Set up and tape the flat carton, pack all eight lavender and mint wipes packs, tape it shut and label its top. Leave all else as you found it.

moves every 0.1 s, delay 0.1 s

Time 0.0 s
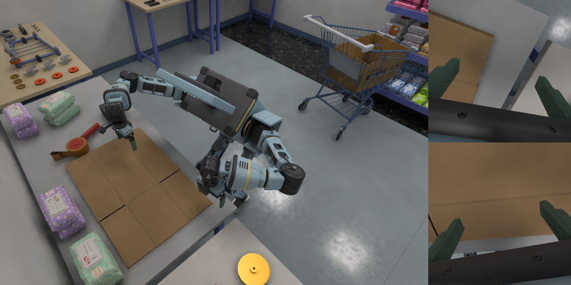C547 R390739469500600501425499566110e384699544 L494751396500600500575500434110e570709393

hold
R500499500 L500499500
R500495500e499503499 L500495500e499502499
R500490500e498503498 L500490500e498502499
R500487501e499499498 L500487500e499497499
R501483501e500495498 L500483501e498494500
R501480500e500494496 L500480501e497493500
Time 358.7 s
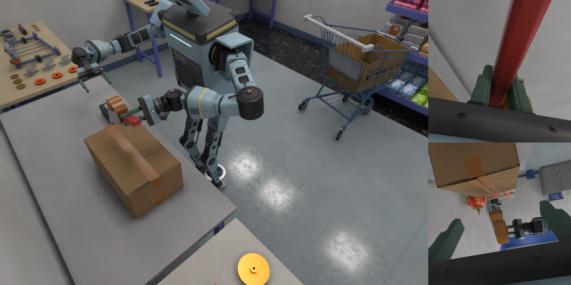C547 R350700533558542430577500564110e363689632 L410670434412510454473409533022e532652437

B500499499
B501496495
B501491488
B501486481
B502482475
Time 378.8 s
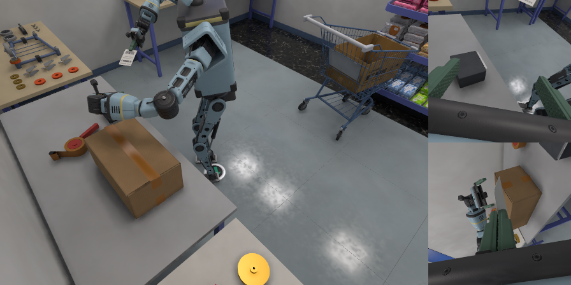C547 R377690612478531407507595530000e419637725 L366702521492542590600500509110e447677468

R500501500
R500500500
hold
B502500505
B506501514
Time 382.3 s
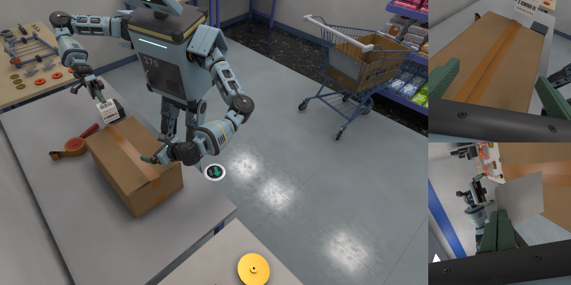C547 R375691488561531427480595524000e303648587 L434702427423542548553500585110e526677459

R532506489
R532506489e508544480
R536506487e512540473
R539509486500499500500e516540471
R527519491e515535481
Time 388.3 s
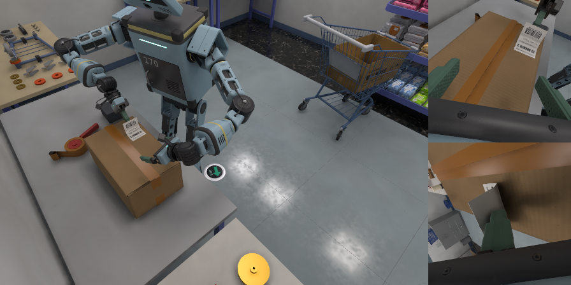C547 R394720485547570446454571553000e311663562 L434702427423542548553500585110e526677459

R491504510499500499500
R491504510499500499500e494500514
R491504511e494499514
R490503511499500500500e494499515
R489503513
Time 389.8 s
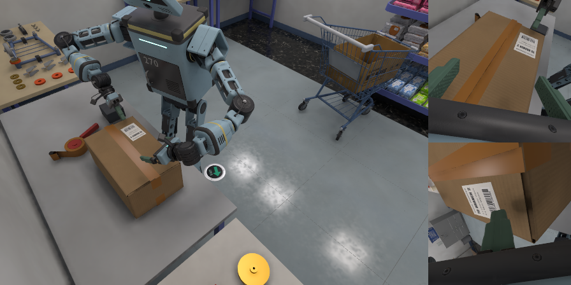C547 R386722495545573448452568555000e307659570 L434702427423542548553500585110e526677459

R516494482512500510500e521475453
R521497476507500506500e524486456
R528500470503500503500
R530503467
R529505468
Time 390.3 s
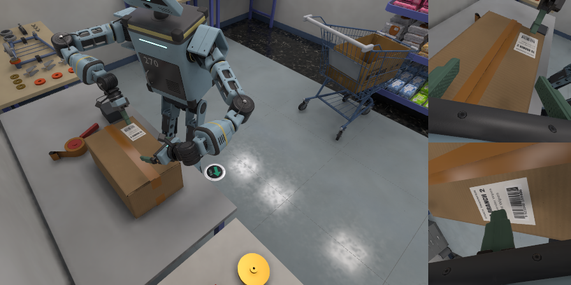C547 R398721481535585460444553564000e321653546 L434702427423542548553500585110e526677459

R522510474e523508476
R515514483e517509483
R507514492e509509492
R502513498e503509498
R500506499e500504500
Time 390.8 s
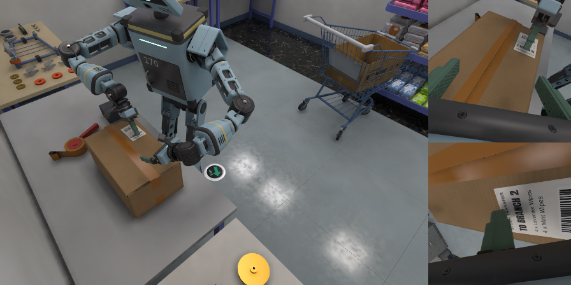C547 R406727471534585460444552564000e329658538 L434702427423542548553500585110e526677459

hold
hold
hold
R500503500
R500505500
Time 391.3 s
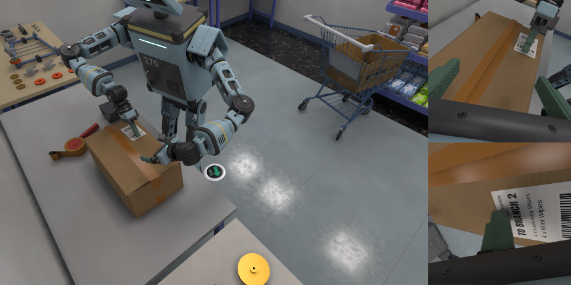C547 R406728471534585460445553564000e329658538 L434702427423542548553500585110e526677459

hold
hold
R500498500
R497492503
R486491516
R475496528e475494526
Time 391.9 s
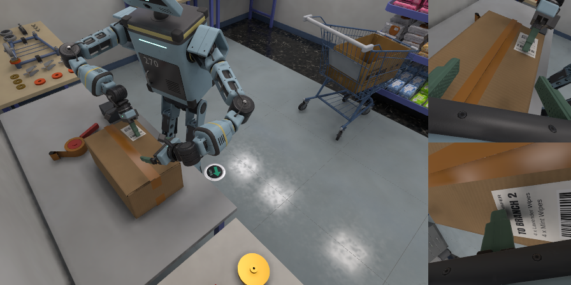C547 R404726474534585460444553564000e326657540 L434702426423542548553500585110e526677459

R481507522e483500520
R493513508e495506507
R500511500
R501504499
R501498499
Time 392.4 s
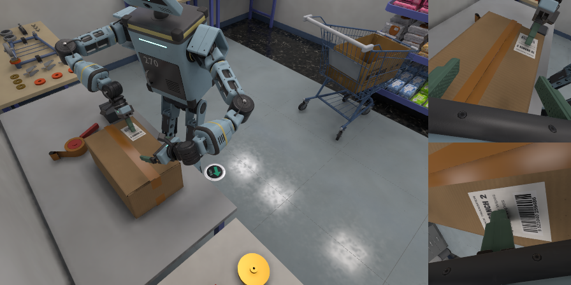C547 R399728480535585459445553564000e321657546 L434702427423542548553500585110e526677459

R499492501
R487491514
R476497527e478494529
R482507522
R493513508
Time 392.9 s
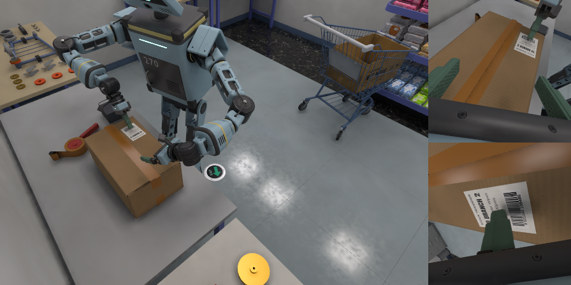C547 R392726487534585460445553564000e315656554 L434702427423542548553500585110e526677459

R500510500
R501506498
hold
hold
hold
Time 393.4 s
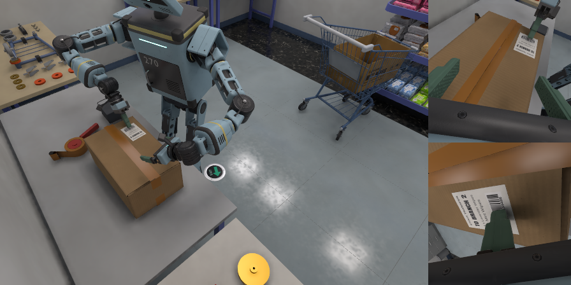C547 R392728488535585460445553564000e315656554 L434702427423542548553500585110e526677459

R501493498 L508497492
R500480499500500500511 L516493485
R496469504e495478508 L519490484
R491466511500500500528e492475515 L518491485
R486465516e489476524 L518492485
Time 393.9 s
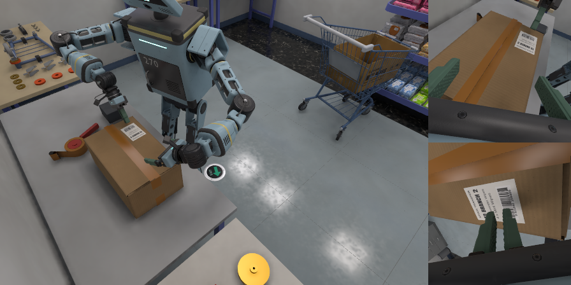C547 R390717490534585460445553564025e313649558 L441699420423542548553500585110e526675458

R483463519500500500528e487478530 L518492485
R481465522e487480535 L517493485
R480468524501499500538 L518494485
R478468526 L518491484
R476472528500500500540 L517494485
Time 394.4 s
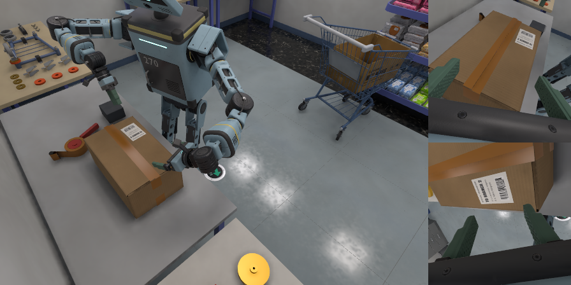C547 R379698502535585460444553564081e306639578 L451694412423542548553500585110e523672456

R475473528500500500529 L510496491
R477475526
R486485516
R496495505
R500500499
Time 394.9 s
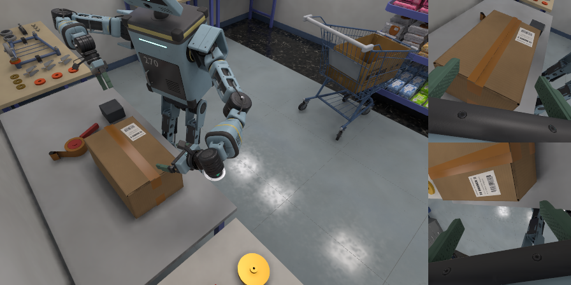C547 R370688513535585460444553564110e303638595 L454693410423542548553500585110e522671456

hold
hold
hold
hold
R499501500
hold
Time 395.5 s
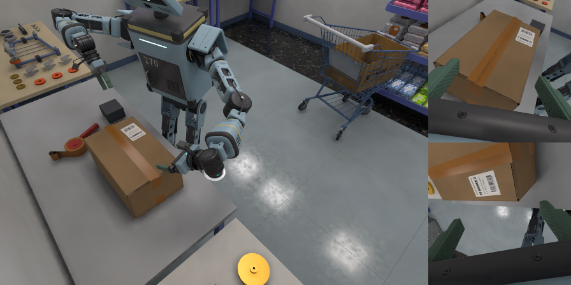C547 R370688513534585460444553564110e303638595 L454693409423542548553500585110e522671456

hold
hold
hold
L500500500
hold
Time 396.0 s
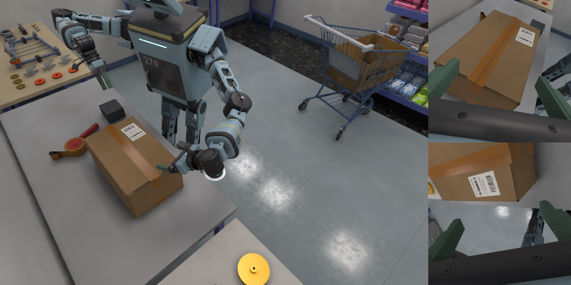C547 R370688513534585460444553564110e303638595 L454693409423542548553500585110e522671456

hold
hold
hold
hold
hold
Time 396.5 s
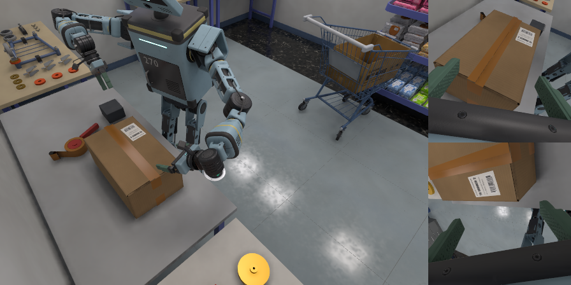C547 R370688513534585460444553564110e303638595 L454693409423542548553500585110e522671456

done
